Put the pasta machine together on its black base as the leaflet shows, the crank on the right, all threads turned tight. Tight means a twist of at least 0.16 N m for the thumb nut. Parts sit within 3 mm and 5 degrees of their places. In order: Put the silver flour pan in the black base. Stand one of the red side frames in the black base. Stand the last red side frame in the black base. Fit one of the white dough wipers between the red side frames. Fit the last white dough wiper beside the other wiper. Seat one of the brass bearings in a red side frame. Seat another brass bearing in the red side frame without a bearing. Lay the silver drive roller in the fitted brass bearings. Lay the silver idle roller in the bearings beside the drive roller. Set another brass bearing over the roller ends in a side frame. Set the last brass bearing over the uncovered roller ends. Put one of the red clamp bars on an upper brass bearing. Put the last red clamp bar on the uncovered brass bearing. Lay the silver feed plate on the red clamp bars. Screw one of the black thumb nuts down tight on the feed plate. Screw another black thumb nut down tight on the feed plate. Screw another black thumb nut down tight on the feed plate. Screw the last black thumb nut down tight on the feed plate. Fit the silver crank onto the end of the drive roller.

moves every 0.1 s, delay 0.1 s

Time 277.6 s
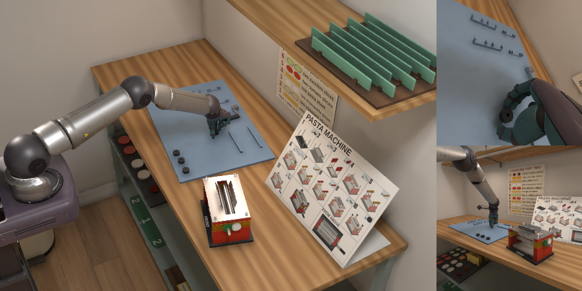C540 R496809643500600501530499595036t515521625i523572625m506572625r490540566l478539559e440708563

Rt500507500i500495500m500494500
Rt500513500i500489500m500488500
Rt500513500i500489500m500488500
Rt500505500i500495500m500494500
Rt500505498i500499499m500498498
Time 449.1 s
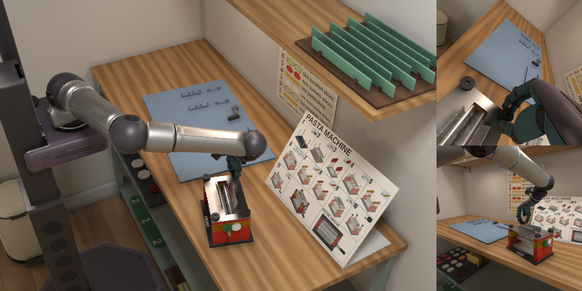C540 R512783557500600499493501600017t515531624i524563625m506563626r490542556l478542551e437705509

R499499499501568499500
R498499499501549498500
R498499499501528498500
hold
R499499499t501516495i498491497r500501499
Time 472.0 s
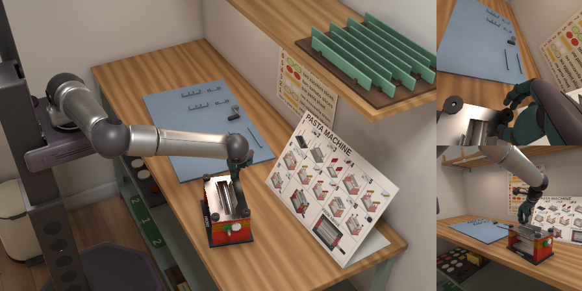C540 R512783557500600500499500600034t516522624i524571625m506572625r490540566l479539560e438706509

R500499501500430500500
R499499501500430500500
R499498501499430500500
R499498501499430501500
R500498501499430501500e528487545
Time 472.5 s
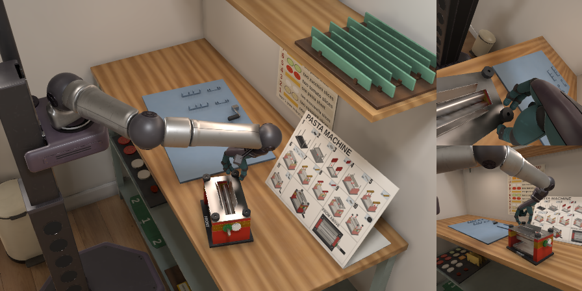C540 R513783557501600501415500553034t516522624i524571625m506572625r490540566l479539560e456710528

R499498501499441501500e521480537
R499498501499462500500
R499498500499483500500
hold
hold
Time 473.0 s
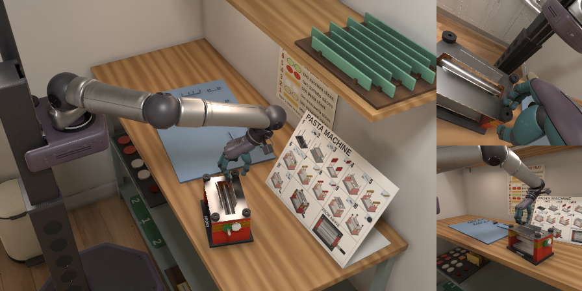C540 R513783557500600500400500494034t516522624i524571625m506572625r490540566l479539560e461704537

hold
hold
hold
R498499500
hold
hold
R499499500
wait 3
Rt499511500i500489500m500488500
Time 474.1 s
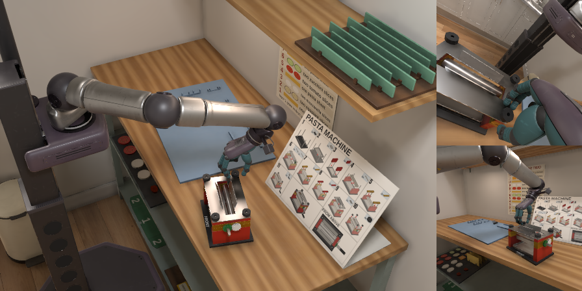C540 R513783557500600500400500494034t516522624i524571625m506572625r490540566l479539560e461704537

hold
Rt500511500i499490500m500490500
Rt501501499i499502500m500500499
R499500500t501508497i499500499m500497497r500500497l500500498
Rt501511495i499497498m500495496
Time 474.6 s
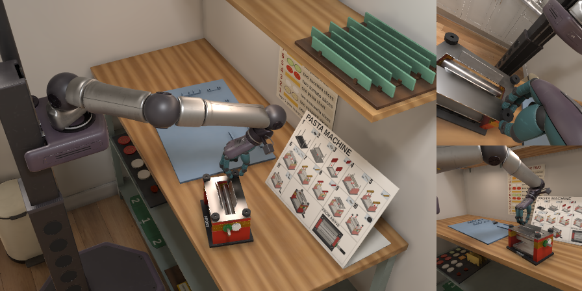C540 R513783557500600500400500494019t515530624i524564625m506565626r490540565l479539559e461704537

Rt501507497i499497498m500496497r500500497l501500497
R498499501t500509498i499494499m500492498r500500497
R498499501r500500497l501501498
R498499501500499500500i500495499r500500497l500500498
Rt501511497m499494498r500500497l500500498
hold
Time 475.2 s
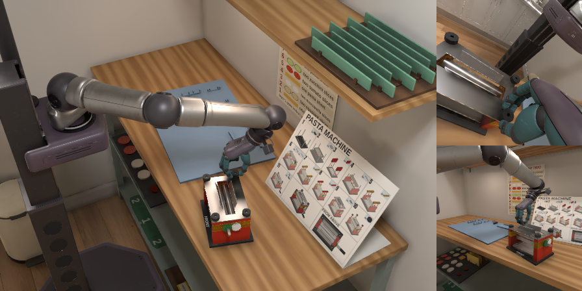C540 R513783557500600500400500494018t515530624i523562625m507564625r490540560l479540555e461704537

Rt500511497r500501498l500501498
hold
R499500501500501500500t500513496i499495498m500493497l500501498
R499500501500505500500t501522492i498491497m500489495r499501499
R499500501500510500500t502525491i498489497m500487495l500501499
R498499501500517500500t502526490i498488496m500486494r500501499
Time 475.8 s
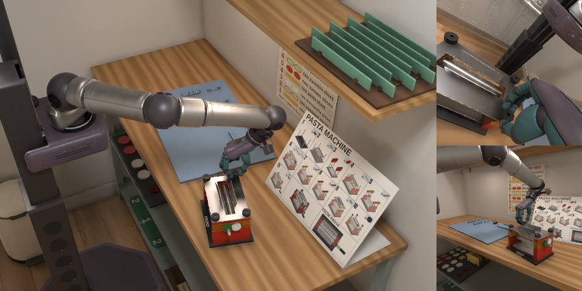C540 R513783557500600500400500497016t515531624i524562625m506564625r490541557l478541552e461705537

R498499501500522500500t503529488i498487495m499484493r500501499
R498499501500526500500t504533486i498486495m499482492r500501499
R499499501500526500500t506534484i498486495m499481491r500501499
R499499502500521500500
R499499502500513500500t509534484i497488495
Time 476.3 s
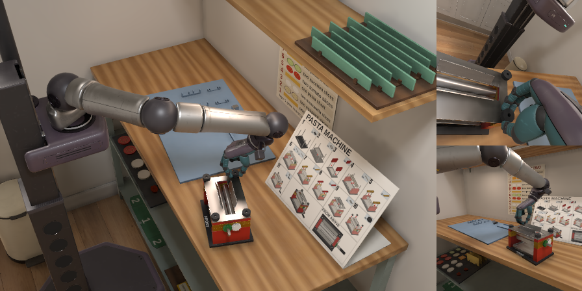C540 R513783557499600500404499526015t510532623i525559624m508565625r490543556l478542551e459706534

hold
Rt511533484m497479490
hold
Rt512534484
hold
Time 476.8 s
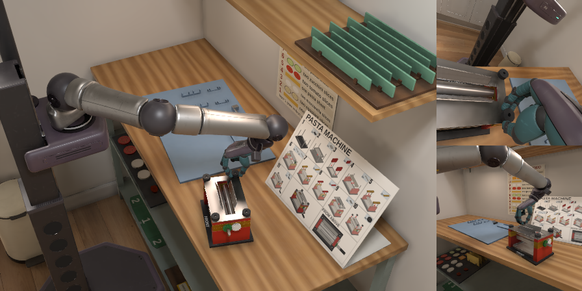C540 R513783557499600500406499534015t510532623i524559624m509565625r490543556l478542551e459707533

R499499502
R499499502500503499500t513534484m496478490
R499499502500507499500
R499499502500515499500
R498499501500522500500t513534483i496486494m502484492
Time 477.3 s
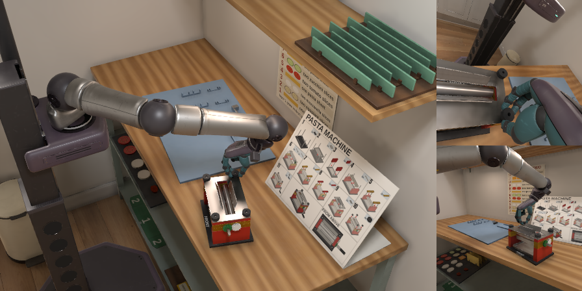C540 R513783557500600500408500539013t512533623i525561624m502561625r490543556l478542551e458707531

R498499501500525500500
R499499501501523500500
R499499502501519499500
R499499502500516499500
R499499502500513499500
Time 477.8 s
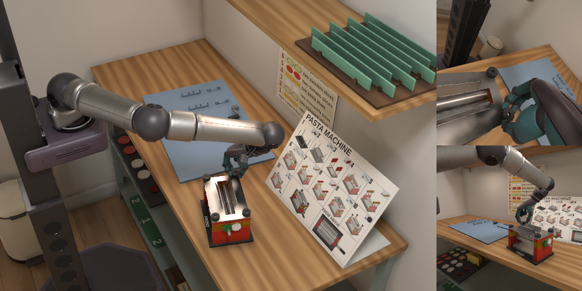C540 R513783557500600500423500564014t511533623i525561624m505563625r490543556l478542551e454707526

hold
R500499503t515533484i496484494m500481491
hold
hold
R500499503500506499500
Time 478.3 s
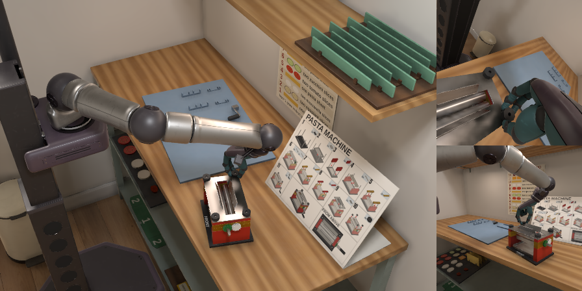C540 R513783556500600500427500569013t510533623i524560624m503563625r490543556l478542551e453706525

R500499503500511499500
R500498503500520499500t517533484m502482491
R500499503500525500500
R500499502500526500500e482499481
R500499503501522499500t519534483m500480490e484506481
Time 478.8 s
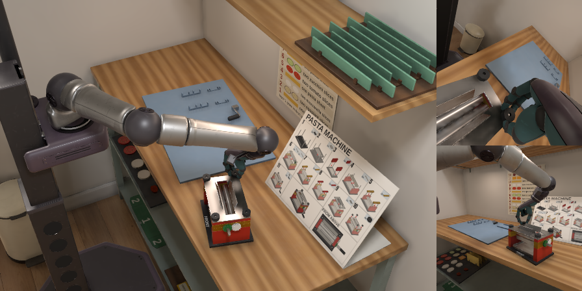C540 R512783556499600500445500584013t507534623i525559624m505565625r490543556l478542551e449705520

R501498503501518499500
R502498503501516499500t523534483m500478489
R503498504500512499500
hold
Rt497525487i498490495m504479491
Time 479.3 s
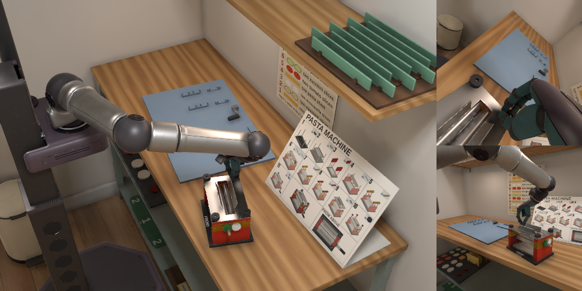C540 R512783558499600501461499592000t528551616i522556623m502559623r490543556l478542551e445707515

Rt492514493i499488495
Ri499487495m502488495
R501499494t491513494i499486495m499487494
Rt491512494m498487494
Rt490510496i498486496m497488495
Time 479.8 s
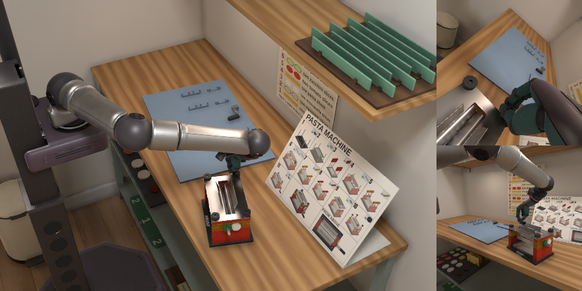C540 R512783559500600501462499593000t529553617i523557624m508556623r490543556l478542551e445706515

R501499493499501500500t492506498i498489496m498490496r500500501
R502498493499502500500t489491504i499499499m499501499r500500503l501499503
R503498493t487474507i500510500m501512501r500498508l501497505
R503498493499502500500t489467507i501514500m500516501r500499506l500499504
Rt487461508m500514502r500499503l500499502
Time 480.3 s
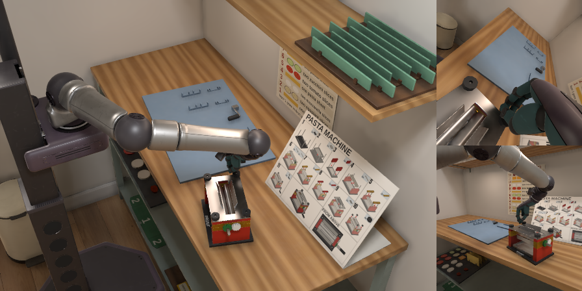C540 R512783559499600501464499593000t528553616i523564625m506563624r490541562l479540555e445706515

Rt484457507m500506500r500500502l500500502
Rt482454506m500501500
Rt482452504r500500502l500500502
Rt489457501l500500502
Rt498489499r500499501
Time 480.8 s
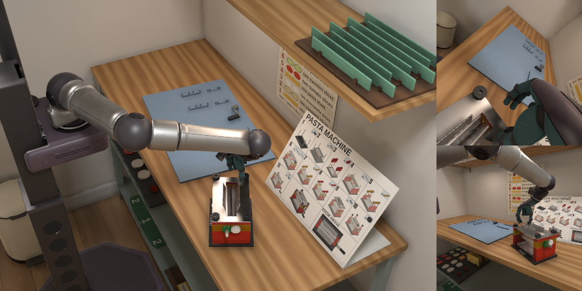C540 R514782556499600500465500594057t507501623i524572625m506572625r490541565l478539559e445706515

Rt507515502r500499501
Rt508522502
Rt506517501
Rt503509500
hold
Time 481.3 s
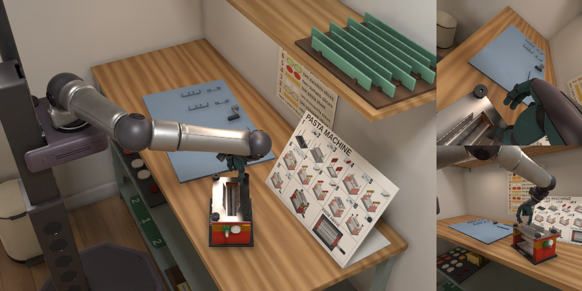C540 R513782557499600500465500594037t515520625i524572625m506572625r490540566l478539559e445706515

R498498501
R499492500
R502487499
R508487496
R514493493500500499500
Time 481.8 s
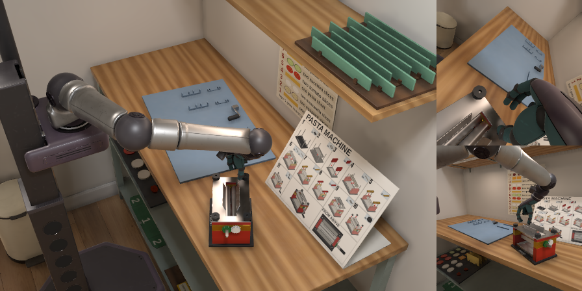C540 R514779556499600500465500594036t515521625i524572625m506572625r490540566l478539559e445705516

R517500491
R516505492
R510509494
R504511498
R500509499
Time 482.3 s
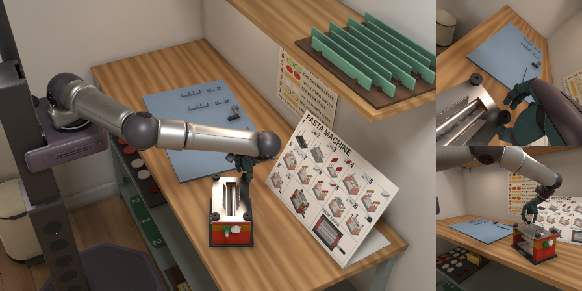C540 R520781554500600500465500594036t515521625i524572625m506572625r490540566l478539559e449708519

hold
hold
hold
hold
Rt500511500i500490501m500488500
Rt500512500
